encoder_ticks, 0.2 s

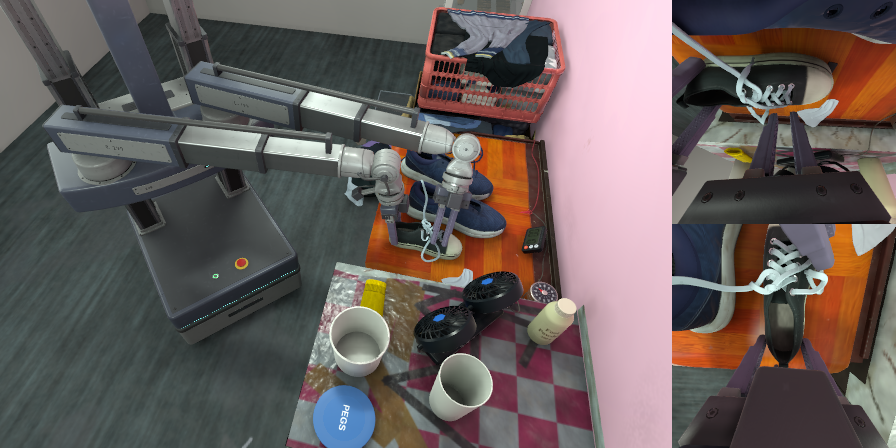R joints -49 176 154 -1 -78 5, 569 413 32, 15 14 -98, 69 -72 0, 51. L joints 37 137 131 34 -89 -77, 667 471 67, 35 -43 -83, 66 75 -11, 17. Torso joints 356. Camera 1034 -57 912, -52 31 -80, 53 85 -1
1496,176,154,2037,1160,2106,51,2470,137,131,2431,1038,1173,17,356

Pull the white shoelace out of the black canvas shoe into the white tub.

1496,176,154,2037,1160,2106,41,2455,136,131,2387,1044,1185,17,356
